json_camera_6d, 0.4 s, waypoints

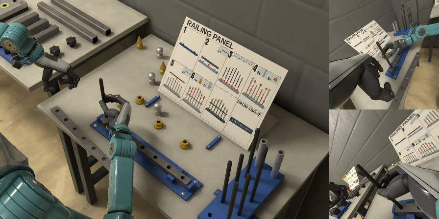R -195 -28 1381, -73 -43 54, 68 -53 51, 6, tips 15 36 124, 24 57 125, 6 57 125. L -331 -60 1363, 6 85 53, -98 16 -14, 23, tips 17 -20 107, 16 -74 108, 6 -43 74. Base. Camera 1117, 0 -69 -73
{"right": {"position": [-0.195, -0.028, 1.381], "rotation": [-0.068, -0.736, -0.674, 0.685, -0.526, 0.505], "gripper": 0.006, "thumb": [0.015, 0.036, 0.124], "index": [0.024, 0.057, 0.125], "middle": [0.006, 0.057, 0.125]}, "left": {"position": [-0.331, -0.060, 1.363], "rotation": [0.204, 0.508, -0.837, -0.977, 0.157, -0.144], "gripper": 0.023, "thumb": [0.017, -0.020, 0.107], "index": [0.016, -0.074, 0.108], "middle": [0.006, -0.043, 0.074]}, "base": [0.000, 0.000, 0.000]}

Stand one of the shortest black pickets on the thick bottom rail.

{"right": {"position": [-0.195, -0.018, 1.390], "rotation": [-0.068, -0.736, -0.674, 0.685, -0.526, 0.505], "gripper": 0.000, "thumb": [0.018, 0.058, 0.115], "index": [0.022, 0.046, 0.121], "middle": [0.005, 0.047, 0.120]}, "left": {"position": [-0.331, -0.060, 1.363], "rotation": [0.204, 0.508, -0.837, -0.977, 0.157, -0.144], "gripper": 0.023, "thumb": [0.017, -0.020, 0.107], "index": [0.016, -0.074, 0.109], "middle": [0.006, -0.043, 0.074]}, "base": [0.000, 0.000, 0.000]}
